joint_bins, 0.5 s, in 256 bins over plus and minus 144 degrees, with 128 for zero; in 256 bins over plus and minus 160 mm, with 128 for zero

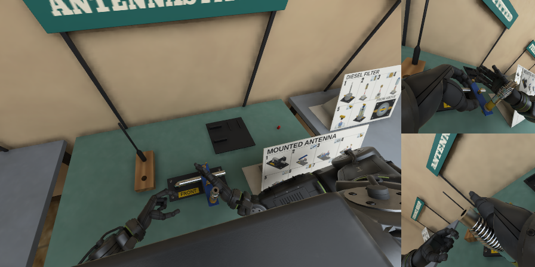R joints 33 56 -111 120 79 51 40, 268 -40 183, 4 100 0, 100 -4 0, 24, tips 47 87 63, 22 118 85, 4 129 85, -15 122 82, -33 103 71. L joints -30 49 -37 131 -13 -3 104, 243 35 170, -4 -94 -35, -100 4 0, 36, tips 12 -15 105, 20 -63 105, 5 -64 105, -9 -34 55, -18 -33 50. Torso joints 910. Base. Head -14 55. Camera 125 -21 709, 56 -14 -82, -24 -97 0

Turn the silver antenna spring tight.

123 135 121 129 116 136 130 75 128 128 128 128 128 128 128 128 128 128 128 128 128 128 128 128 128 128 128 128 128 128 115 128 128 128 128 128 128 128 128 128 128 128 128 128 128 128 128 128 128 128 128 128
